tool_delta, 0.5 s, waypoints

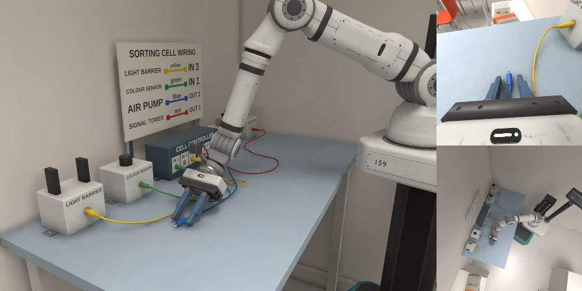R -85 391 704, -46 61 -64, -82 0 58, 34. Base. Camera 406, 0 29 96, 100 1 0

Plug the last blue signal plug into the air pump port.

R500500501500500500466 B500500500
